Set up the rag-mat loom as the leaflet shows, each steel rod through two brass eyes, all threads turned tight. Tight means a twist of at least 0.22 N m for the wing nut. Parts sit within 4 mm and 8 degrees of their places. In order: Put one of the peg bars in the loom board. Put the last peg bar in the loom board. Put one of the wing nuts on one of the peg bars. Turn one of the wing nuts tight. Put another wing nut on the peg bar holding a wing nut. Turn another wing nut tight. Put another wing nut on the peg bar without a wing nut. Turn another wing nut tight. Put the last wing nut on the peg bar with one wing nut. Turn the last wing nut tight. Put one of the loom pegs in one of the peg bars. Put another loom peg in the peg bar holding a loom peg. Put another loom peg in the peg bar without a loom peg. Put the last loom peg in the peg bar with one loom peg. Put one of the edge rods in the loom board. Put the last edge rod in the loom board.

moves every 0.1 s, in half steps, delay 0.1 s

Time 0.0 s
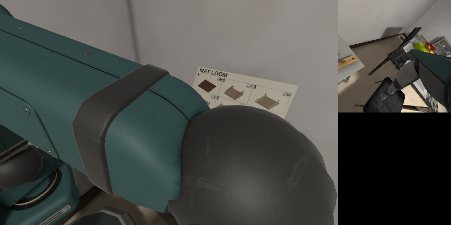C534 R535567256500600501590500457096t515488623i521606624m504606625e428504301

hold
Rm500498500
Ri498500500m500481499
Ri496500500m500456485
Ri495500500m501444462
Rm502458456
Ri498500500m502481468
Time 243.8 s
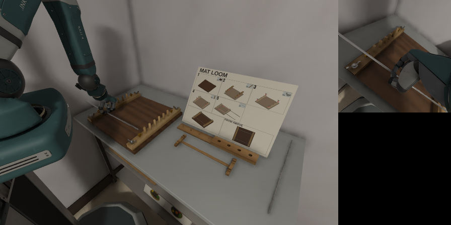C534 R415607416470595492552523582000t518537606i519551608m507545563e418464385

hold
R502508500502504500500
R504516499503506503500
R507520498504506501500
R507516498504506501500
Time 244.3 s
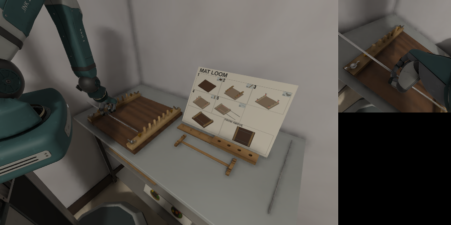C534 R416610416469595495554522581000t518537606i519551608m507545563e418466387

R503510497
hold
hold
hold
R502498500498500500500
R502498500496500501500
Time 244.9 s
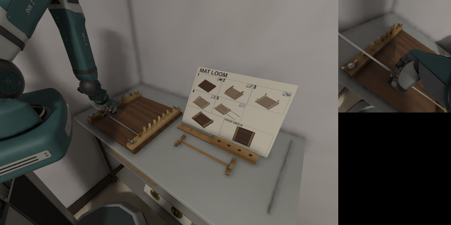C534 R416612416468595497556522580000t518537606i519551608m507545563e419468389

hold
hold
hold
R500498498
R501498496502500499500
R503498495
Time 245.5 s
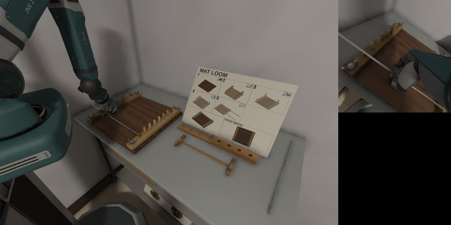C534 R416611416468595495556523580000t518537606i519551608m507545563e419468389

R506500493502500499500
R508500494502500499500t503521487i505478480
R508500494502500499500
R508498494502500499500
R508498494502500499500
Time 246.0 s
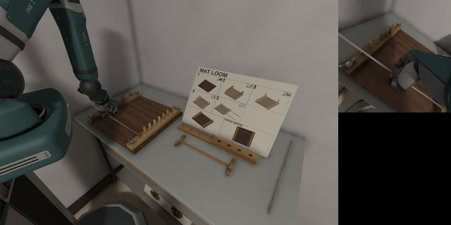C534 R418611414469595497556520580000t518537606i519551608m507545563e420468389

R508498494502502499500
R508500492502502499500
R508500494502500499500
R500500500500500500500
hold
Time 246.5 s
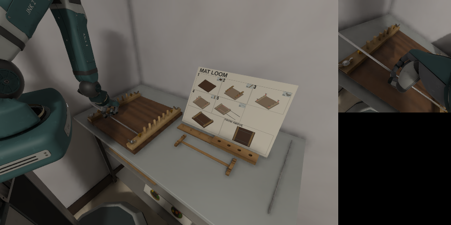C534 R419611414471596500557518580000t519537607i519550608m507545563e422468389

hold
hold
hold
hold
R493500504498498501500
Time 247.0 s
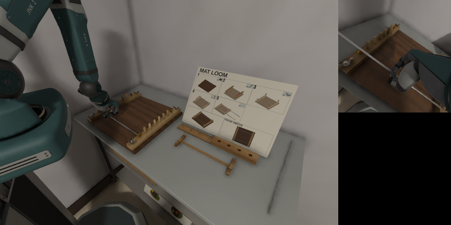C534 R419611414470595499557519580000t519537607i519551608m507545563e421468389

R488502507495498503500
R487502509495498503500
R490500508
R492498506498500501500
hold
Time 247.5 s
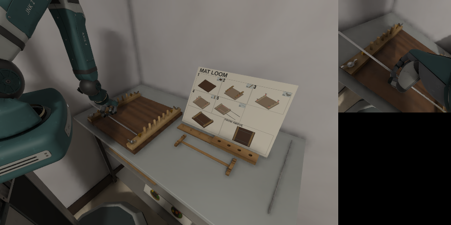C534 R416612415468595496556522580000t519537607i519550608m507545563e419468389

R500500500
hold
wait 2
R500498500502498499500
R502498499507498498500
R502500499507498498500
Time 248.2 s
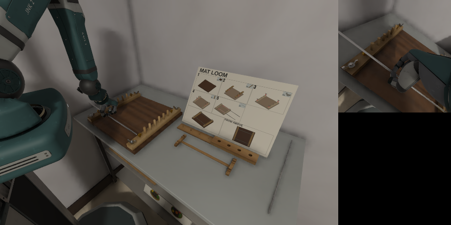C534 R416611416469595496555521581000t519537607i519550608m507545563e419468389

R502500499507498498500
hold
hold
hold
R502500500i506479479
R504498499
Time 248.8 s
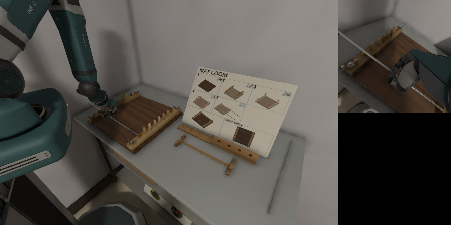C534 R417612415470595500555517582000t519537607i519550608m507545563e419469390

R507498496500498498500
R510498492
R510498492502500499500
R510498494502500499500
R510500494503500497500
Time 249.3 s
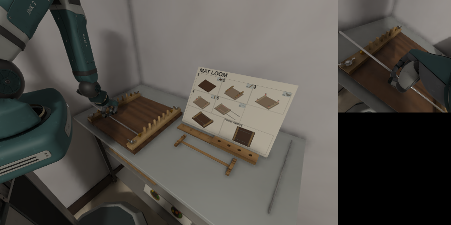C534 R418611414472596500555516582000t519537607i519551608m507545563e421469390

R508500492
R508500492502500499500
hold
hold
R500500498500500500500
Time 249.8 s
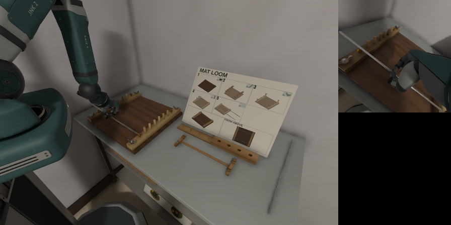C534 R420611413473596502555513583000t519537607i519550608m507545563e422470390

hold
hold
R512502493500502498500
R525504484499502496500
R537506474498502493500
R545506470498502491500
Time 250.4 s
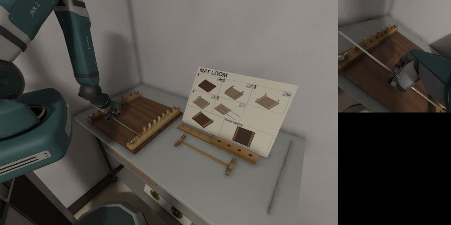C534 R423612411475597502556512582000t519537607i519551608m507545563e424470390

R547506468498504491500
R545508470498504493500
R533514477497502495500
R520518486
R510512494499500498500
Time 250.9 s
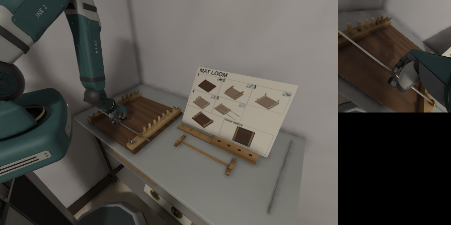C534 R433615404481598501558511581000t519537607i519551608m507545563e433473389

hold
Rt501521487i506478478
R502500499
hold
hold
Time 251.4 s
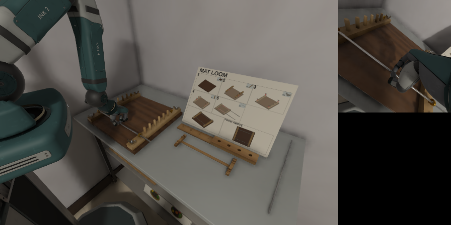C534 R434616404481598501558511580000t518537607i519550608m507545563e435474389

R498500500
R495500503
R494500507498498501500
R492498506
R492498506497500503500
R492500506
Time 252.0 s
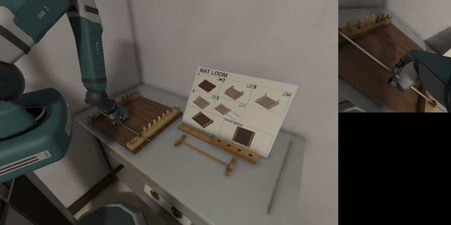C534 R433616405481598499558512581000t518537607i519550608m507545563e434474390

R492500508497500503500
R492500508
R493498504
hold
R498498500500500500500
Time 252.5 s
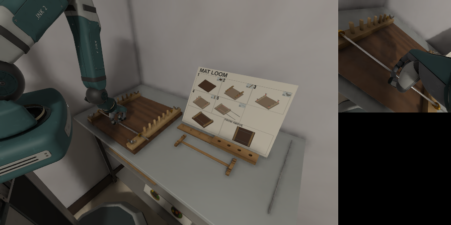C534 R431616406478598498557515581000t518537607i519550608m507545563e432473390

R500500502
hold
R495500505498500501500
R485500511495500505500
R479500517492500506500
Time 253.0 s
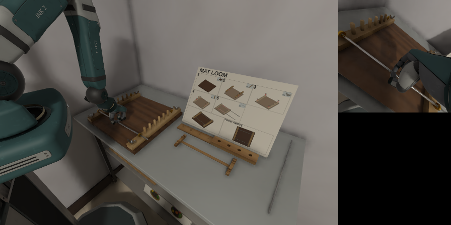C534 R430616407477597497557516581000t518537607i519550608m507545563e431473390

R476500521492498506500
R482500516493500504500t500511494i503487490
R490500508497500503500t500501500i500499500
Rt500498500i500502501
R498500500t500496500i499504500
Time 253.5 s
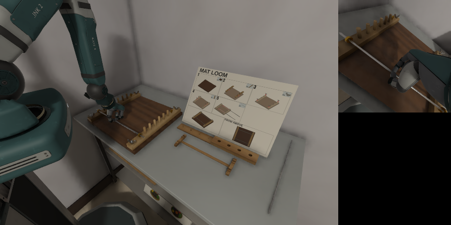C534 R426616410473596492556522580000t518536607i519551609m507545563e427472390

Rt500490501i499513500m500500502
Rt499490501i498514499m500498506
Rt499497499i499508499m500499504
Rt500503499m500500506
Ri500498500m500500506
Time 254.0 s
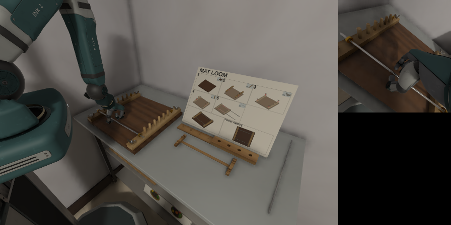C534 R426616410473596492556522580011t517528607i518564608m507544568e427472390

hold
Rt500501500i500499500
hold
Rm500500501
R502488500
R504468501
